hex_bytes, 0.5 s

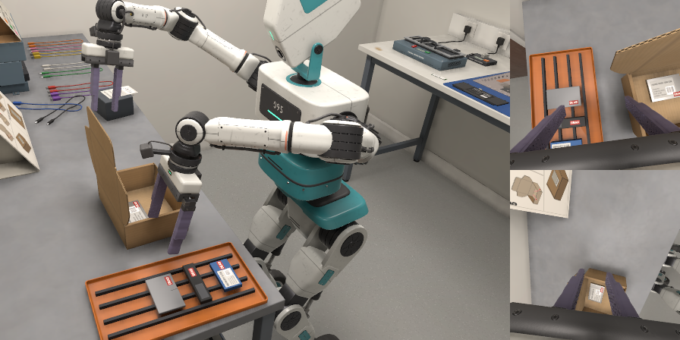R -376 601 1221, -9 96 -26, 83 21 51, 45. L -155 716 844, -24 96 -13, -47 0 88, 126. Base. Camera 1708, 4 54 84, 100 -8 0

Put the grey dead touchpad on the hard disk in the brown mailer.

800800800800800800A5091D3EAA0B7CF6CB87C030800800800
